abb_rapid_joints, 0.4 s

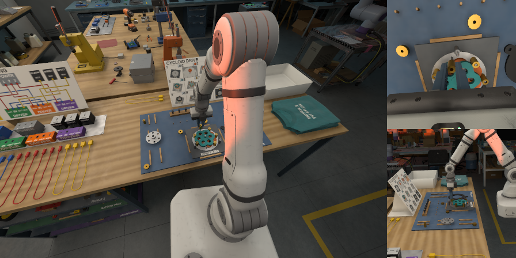R joints -6 26 119 0 34 -1, 511 44 88, 0 0 -100, 12 -99 0, 14. Torso joints 544. Base. Head -6 52. Camera -2 142 708, 61 -7 -79, -11 -99 0
MoveAbsJ [-5.6,26.4,119.3,-0.2,34.1,-0.9], vmax, fine, tool0;
g_MoveTo 14.0;
Set_torso [543.6];
Set_base [0.0,0.0,0.0];
Set_head [-6.4,51.9];

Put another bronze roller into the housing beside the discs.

MoveAbsJ [-5.6,27.0,119.6,-0.2,33.2,-0.8], vmax, fine, tool0;
g_MoveTo 0.4;
Set_base [-0.1,0.0,0.0];
